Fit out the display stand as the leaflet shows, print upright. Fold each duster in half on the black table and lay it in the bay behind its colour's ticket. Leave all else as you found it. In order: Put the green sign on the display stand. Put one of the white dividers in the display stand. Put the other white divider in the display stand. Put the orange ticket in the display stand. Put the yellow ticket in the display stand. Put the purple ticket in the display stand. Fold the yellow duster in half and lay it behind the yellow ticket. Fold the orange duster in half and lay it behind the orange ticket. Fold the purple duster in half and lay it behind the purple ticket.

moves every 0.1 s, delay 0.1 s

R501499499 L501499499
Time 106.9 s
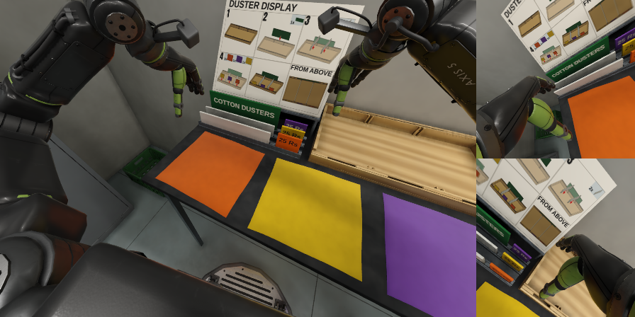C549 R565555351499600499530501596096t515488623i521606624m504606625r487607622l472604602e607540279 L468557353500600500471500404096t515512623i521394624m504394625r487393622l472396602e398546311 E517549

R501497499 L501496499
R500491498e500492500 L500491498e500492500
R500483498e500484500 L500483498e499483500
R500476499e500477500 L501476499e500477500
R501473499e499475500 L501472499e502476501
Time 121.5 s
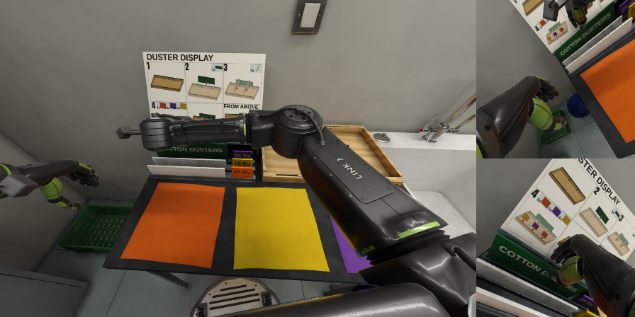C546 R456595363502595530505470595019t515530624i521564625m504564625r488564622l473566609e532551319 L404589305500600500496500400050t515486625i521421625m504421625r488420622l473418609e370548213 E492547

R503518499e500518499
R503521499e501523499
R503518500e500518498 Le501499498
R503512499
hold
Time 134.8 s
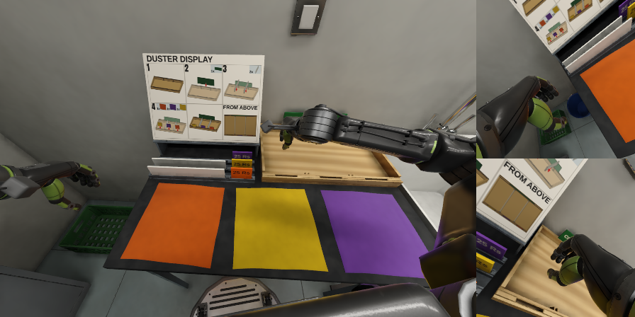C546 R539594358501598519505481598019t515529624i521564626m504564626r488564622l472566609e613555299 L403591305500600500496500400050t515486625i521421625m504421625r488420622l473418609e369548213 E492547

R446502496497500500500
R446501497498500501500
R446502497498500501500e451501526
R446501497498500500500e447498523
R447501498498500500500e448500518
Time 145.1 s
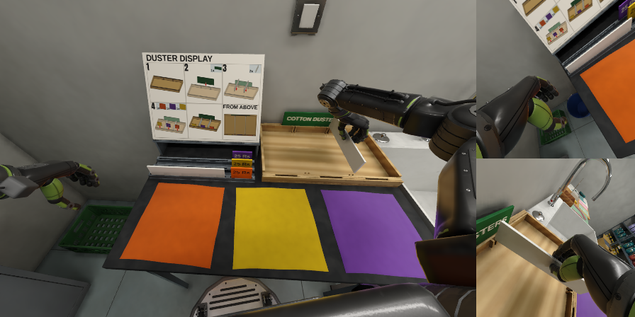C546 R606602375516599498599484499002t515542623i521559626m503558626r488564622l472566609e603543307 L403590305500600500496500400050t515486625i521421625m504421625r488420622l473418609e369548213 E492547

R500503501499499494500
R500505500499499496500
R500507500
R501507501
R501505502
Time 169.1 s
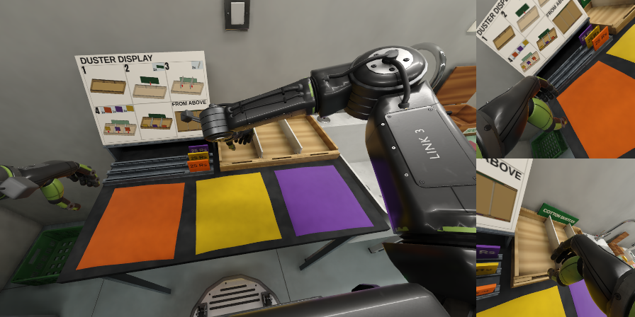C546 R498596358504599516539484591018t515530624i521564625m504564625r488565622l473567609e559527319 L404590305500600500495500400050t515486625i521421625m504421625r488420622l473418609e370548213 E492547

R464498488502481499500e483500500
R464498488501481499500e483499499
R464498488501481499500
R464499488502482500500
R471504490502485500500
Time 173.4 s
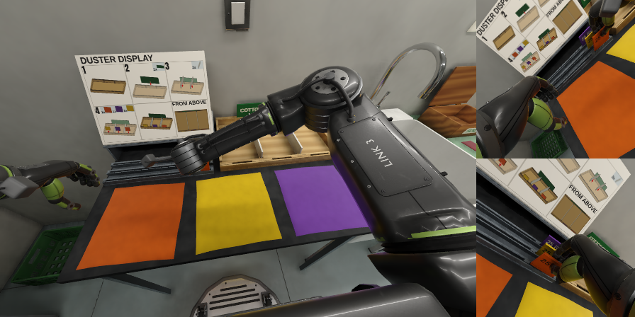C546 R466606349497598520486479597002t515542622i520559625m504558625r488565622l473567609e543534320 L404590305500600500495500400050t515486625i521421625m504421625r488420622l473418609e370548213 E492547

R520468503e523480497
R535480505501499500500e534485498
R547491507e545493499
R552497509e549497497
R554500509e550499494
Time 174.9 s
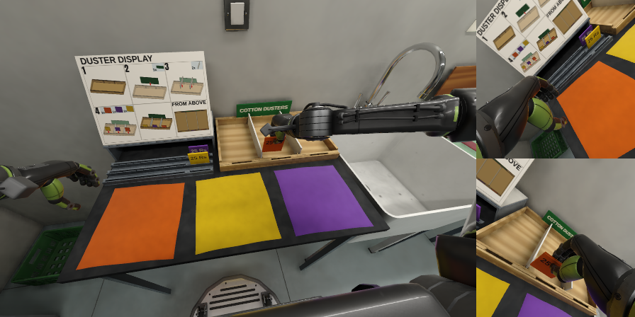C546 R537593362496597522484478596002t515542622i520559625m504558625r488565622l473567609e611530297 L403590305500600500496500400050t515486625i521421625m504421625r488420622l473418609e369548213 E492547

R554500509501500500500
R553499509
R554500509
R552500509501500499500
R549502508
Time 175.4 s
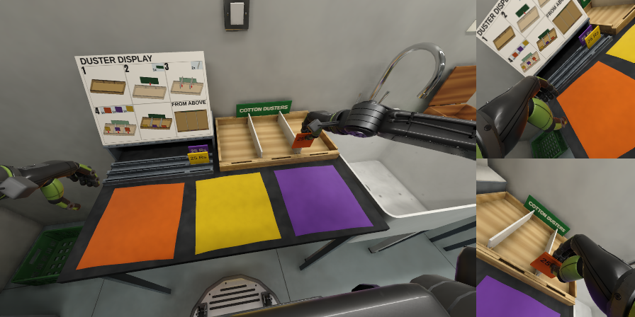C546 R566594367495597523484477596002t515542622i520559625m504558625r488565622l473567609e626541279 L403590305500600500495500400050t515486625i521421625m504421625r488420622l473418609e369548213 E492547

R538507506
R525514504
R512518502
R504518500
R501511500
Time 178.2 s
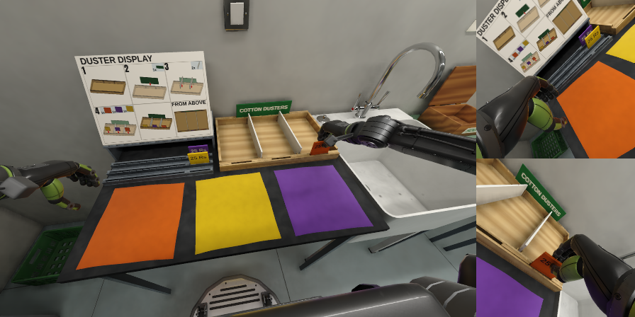C546 R583605369507597524481478596002t515542622i520559625m504558625r488565622l473567609e629546274 L403590305500600500495500400050t515486625i521421625m504421625r488420622l473418609e369548213 E492547

R501502499499500503500
R503502500500500504500
R503503500500500504500
R503502500500500504500
R502501499
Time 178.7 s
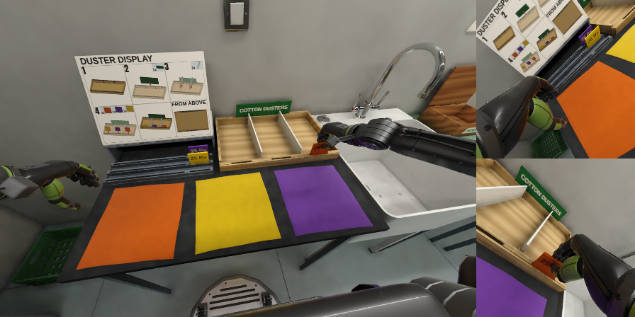C546 R584607369502597523482478596002t515542622i520559625m504558625r488565622l473567609e629547274 L403590305500600500495500400050t515486625i521421625m504421625r488420622l473418609e369548213 E492547

R501500499500500501500
hold
hold
R500503500
R500508500
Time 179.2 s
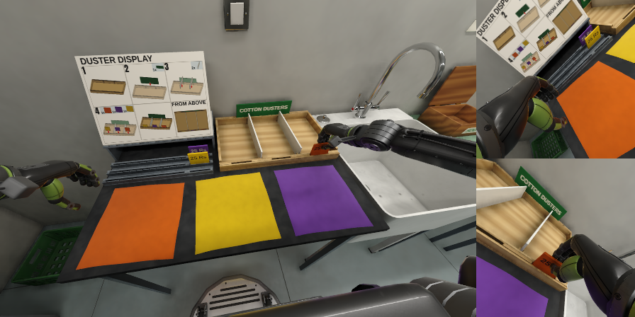C546 R584608369500597523483478596002t515542622i520559625m504558625r488565622l473567609e629547273 L403590305500600500495500400050t515486625i521421625m504421625r488420622l473418609e369548213 E492547

R500509499
R501508499
R501504500
hold
R499502499499500500500
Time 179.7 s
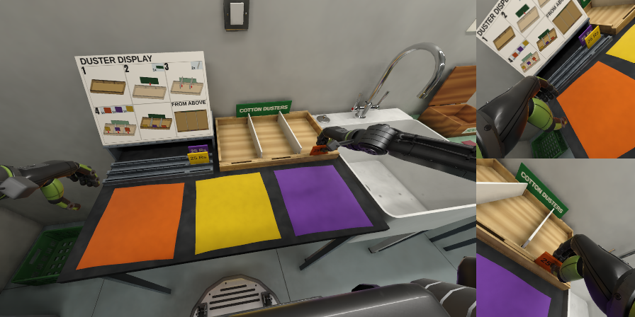C546 R585611369500597523483477596001t515542622i520559625m504559625r488565622l473567609e629548274 L403590305500600500495500400050t515486625i521421625m504421625r488420622l473418609e369548213 E492547

hold
hold
Rt500505498i501500501m500501500
Rt500502499i501500500m500501500
Rt500499500i500501500r500501500l500501500
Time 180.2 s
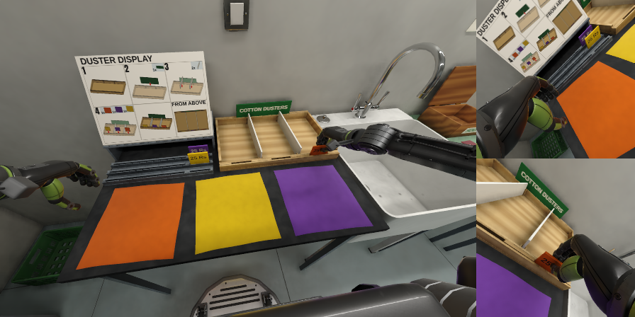C546 R584611369500597523483478596002t514543622i520560625m504559625r488565622l473567609e629548274 L403590305500600500495500400050t515486625i521421625m504421625r488420622l473418609e369548213 E492547

R500499499t500496501i499502499m500502500r500504500l500504500
R500488499t500496501r500502500l500502500
R499475500i500502500r500499500l500499500
R491468499t500495501i500501500m500502500l500497500
R481468498t501494501
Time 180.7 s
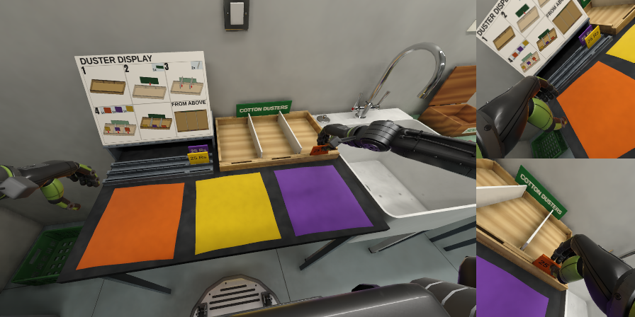C546 R584607369500598522483478596008t514539622i520563625m504562626r488567622l473569609e629547273 L403590305500600500495500400050t515486625i521421625m504421625r488420622l473418609e369548213 E492547

R465479496t501493502r500499500
R451490496500500501500i501501501
R445498495t500496501e482487532
R444498495
R444497495500501500500
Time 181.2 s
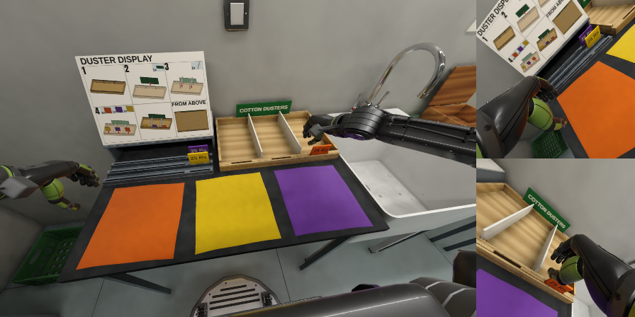C546 R564598367499598522483478596018t515531624i521564626m504564626r488565622l473567609e624542282 L403590305500600500496500400050t515486625i521421625m504421625r488420622l473418609e369548213 E492547

R444498495
R445498495500500501500e467489536
R445497494e464488534
R446497494499500501500e459491533
R446497494e456494531
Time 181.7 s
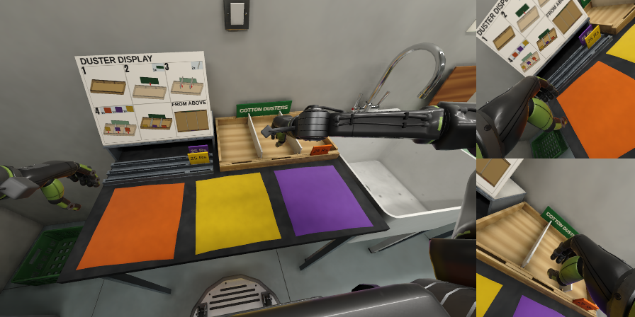C546 R534597365499598522484478596019t514530624i521564626m504564626r488565622l473567609e608536302 L403590305500600500496500400050t515486625i521421625m504421625r488420622l473418609e369548213 E492547

R446498495e454495528
R446498495500500501500e451496525
R446497494e451496521
R446497493e449498518
R446497494e448499514
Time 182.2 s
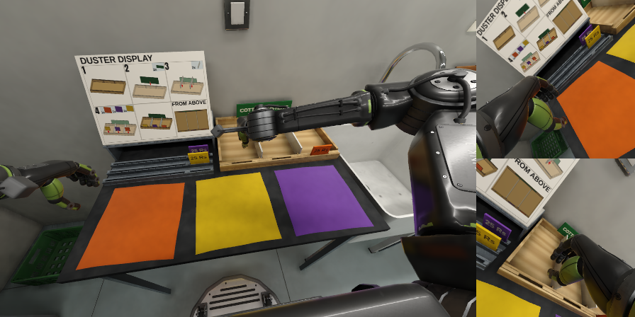C546 R504596362498598521485479597019t514530624i521564626m504564626r488565622l473566609e583533316 L403590305500600500495500400050t515486625i521421625m504421625r488420622l473418609e370548213 E492547

R446497495500501501500
R446497495
R448498494e448504503
R457502495e456504500
R468509496e466508499
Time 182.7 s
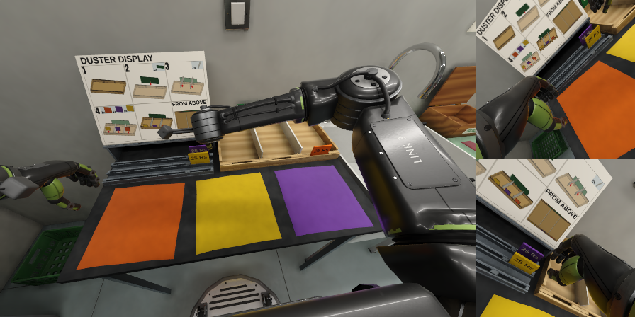C546 R474595360498598520486479597019t514530624i521564626m504564626r488565622l473566609e554534321 L404590305500600500496500400050t515486625i521421625m504421625r488420622l473418609e370548213 E492547

R483515498500500501500
R494516499
R500510499
hold
hold
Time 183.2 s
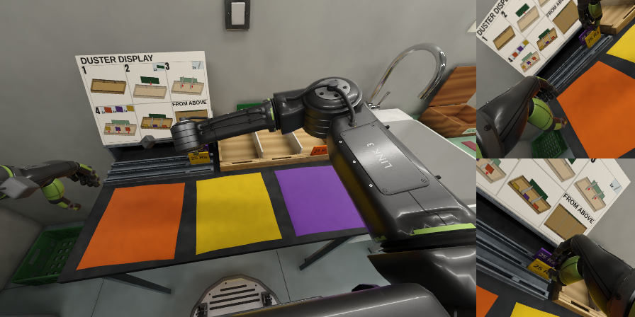C546 R465602359497598520486480597019t514530624i521564626m504564626r488565622l473566609e545539321 L404590305500600500495500400050t515486625i521421625m504421625r488420622l473418609e370548213 E492547

hold
R501499499
hold
hold
R502499499
R502499499
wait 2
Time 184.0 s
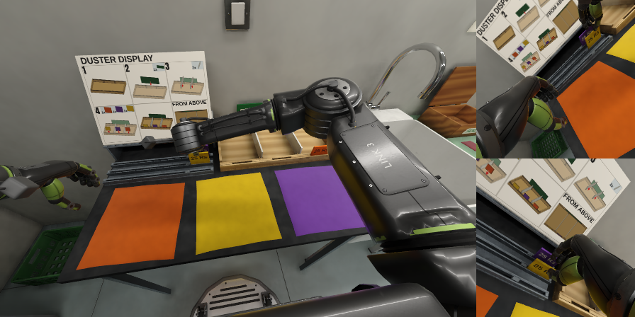C546 R465602359497598520486479597019t514530624i521564626m504564626r488565622l473566609e545539321 L404590305500600500496500400050t515486625i521421625m504421625r488420622l473418609e370548213 E492547

R501508499
R501517499
R501521499
R501518499
R502510498e496505500
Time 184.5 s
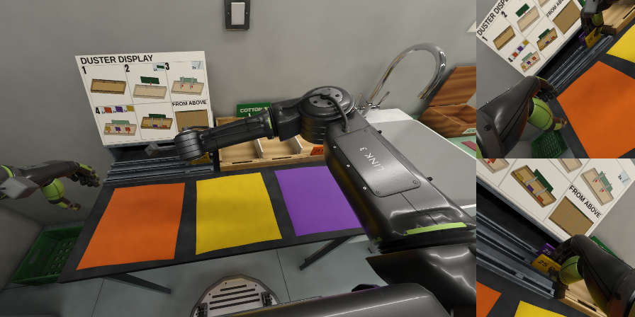C546 R465609359497598520486480597019t514530624i521564626m504564626r488565622l473566609e544543321 L404590305500600500496500400050t515486625i521421625m504421625r488420622l473418609e370548213 E492547

Re497500500
R501499499
hold
hold
R501498499t501507500i500495500m500496500
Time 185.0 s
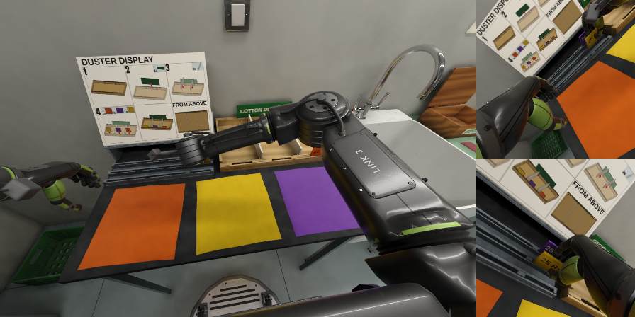C546 R465612359497598520486479597019t514530624i521564626m504564626r488565622l473566609e544546322 L404591305500600500495500400050t515486625i521421625m504421625r488420622l473418609e370548213 E492547

Rt502513499
hold
hold
Rt500503499i500499499
Rt500505498
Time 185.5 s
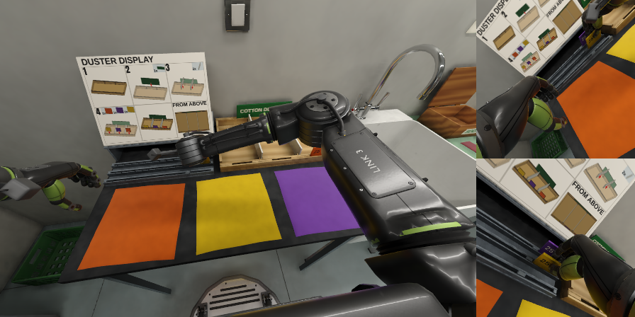C546 R465612359497598520486479597004t516541624i521560626m504560626r488565622l473566609e544546322 L404591305500600500495500400050t515486625i521421625m504421625r488420622l473418609e370548213 E492547

Rt500507498i499499498m500498499
Rt500508498i499498498m501498499
Ri499497498m501497498
Rt499507497i500495499m501496498
Ri500493500m500495497
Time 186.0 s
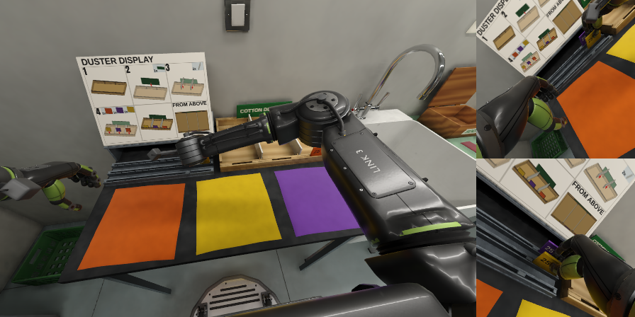C546 R465612359497598520486479597002t516544623i520561625m505561625r488565622l473566609e544546322 L404591305500600500495500400050t515486625i521421625m504421625r488420622l473418609e370548213 E492547

hold
R501497499
R501488499
R503477499
R510471499e509482499
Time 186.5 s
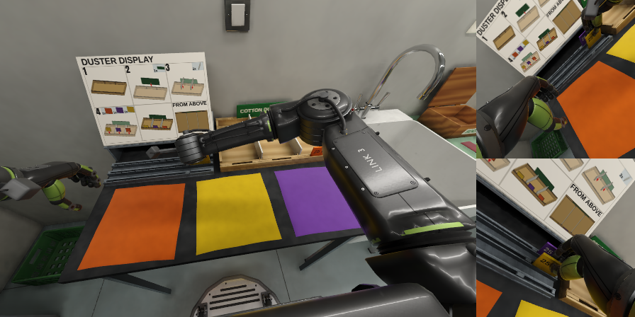C546 R465609359497598520486479597002t515543623i521559626m504560624r488565622l473566609e544545322 L404591305500600500495500400050t515486625i521421625m504421625r488420622l473418609e370548213 E492547

R519471499501500500500e518480499
R534482497e533486500
R548494497501499500500e545491499
R555501498501499500500e551496497
R555501498501499501500e553497493
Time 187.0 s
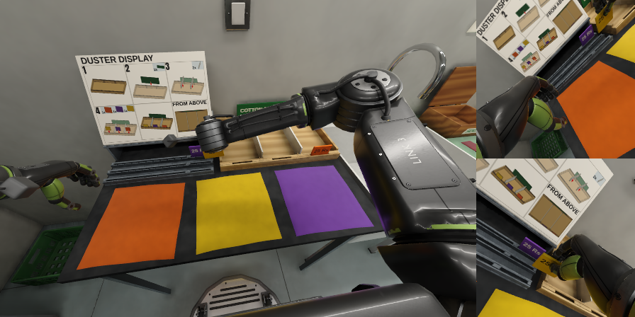C546 R482599358497597522485477596002t515543623i521559626m504560624r488565622l473566609e559535321 L404590305500600500495500400050t515486625i521421625m504421625r488420622l473418609e370547213 E492547

R552500497501499501500e550498490
R548501496501499500500e544501488
R534504497e530504491
R519509499e517504495
R508507500e506502498
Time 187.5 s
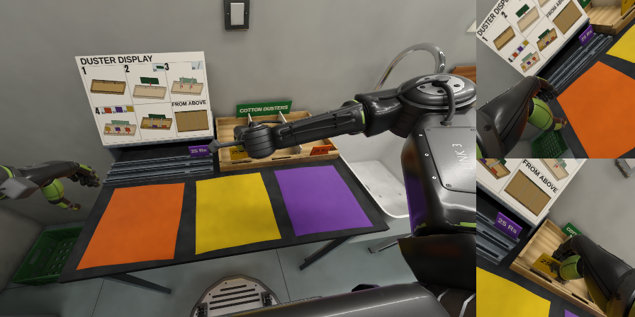C546 R504601357495597524484476596002t515543623i521559626m504560624r488565622l473566609e583536317 L403590305500600500495500400050t515486625i521421625m504421625r488420622l473418609e369548213 E492547

Re500503500
hold
hold
hold
R501499500497501499500
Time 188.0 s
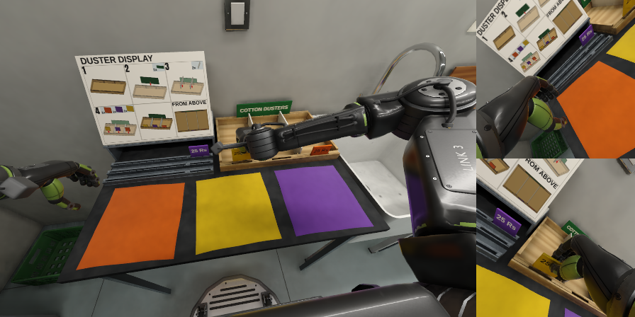C546 R506602357496597524484476596002t515543623i521559626m504560624r488565622l473566609e585537316 L404590305500600500495500400050t515486625i521421625m504421625r488420622l473418609e370548213 E492547

R501499501495501498500
R500500501494501498500
R500502500495502499500
R499504500
R499506499499500500500
